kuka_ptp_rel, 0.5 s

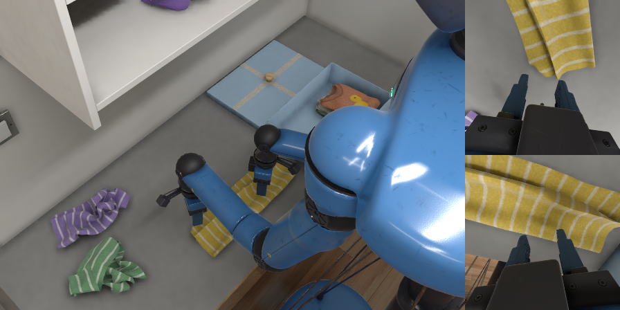R joints -22 1 88 -1 -90 -5, 415 -82 74, 0 -1 -100, 46 -89 1, 44. L joints -11 11 78 0 -90 -111, 496 133 88, -1 0 -100, -85 53 1, 44. Torso joints 836. Base. Camera -55 649 1333, 39 -48 -79, -77 -64 1

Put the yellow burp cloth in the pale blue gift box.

R: PTP_REL {A1 -5.46, A2 -0.33, A3 -2.26, A4 0.01, A5 2.69, A6 23.47}
L: PTP_REL {A1 -0.49, A2 1.07, A3 -1.11, A4 0.32, A5 0.23, A6 -10.66}
